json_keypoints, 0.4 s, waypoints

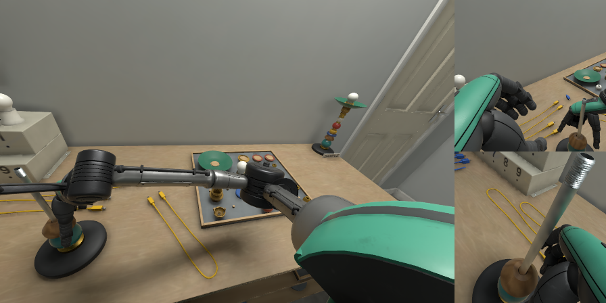R 531 36 99, 0 34 -94, 100 0 0, 65, tips 15 -7 124, 15 102 125, 6 44 74, -10 40 66, -22 39 60. L 564 210 326, -22 -58 -79, -73 63 -26, 39, tips 15 -20 124, 21 -74 125, 4 -74 125, -12 -75 122, -28 -77 109. Base. Head -41 24. Camera 173 -60 474, 58 -60 -55, -64 -76 15
{"right": {"points": [530.9, -5.3, 211.9, 488.4, 35.8, 99.2, 573.3, 36.0, 99.2], "thumb": [14.8, -7.1, 124.2], "index": [14.8, 102.0, 124.9], "middle": [6.1, 43.6, 74.3], "ring": [-10.2, 40.4, 66.2], "little": [-21.7, 39.0, 59.5]}, "left": {"points": [589.5, 279.1, 420.2, 542.0, 228.8, 317.8, 585.2, 191.4, 333.2], "thumb": [14.7, -20.0, 124.2], "index": [21.0, -74.0, 125.4], "middle": [4.1, -74.4, 124.9], "ring": [-12.4, -75.0, 121.7], "little": [-27.5, -76.7, 109.3]}, "base": [0.0, 0.0, 0.000], "head": [-0.714, 0.418]}

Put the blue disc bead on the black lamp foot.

{"right": {"points": [514.9, -112.9, 212.9, 482.7, -71.0, 100.8, 544.5, -68.8, 101.0], "thumb": [15.1, 9.3, 118.1], "index": [14.9, 84.4, 118.7], "middle": [6.1, 43.1, 74.0], "ring": [-10.2, 40.4, 66.3], "little": [-21.5, 39.0, 59.6]}, "left": {"points": [589.1, 278.3, 420.6, 541.6, 228.0, 318.2, 584.8, 190.7, 333.6], "thumb": [14.8, -19.6, 124.3], "index": [20.9, -73.2, 125.1], "middle": [4.1, -74.2, 124.7], "ring": [-12.4, -74.6, 121.7], "little": [-27.5, -76.5, 109.3]}, "base": [-0.1, 0.0, 0.000]}
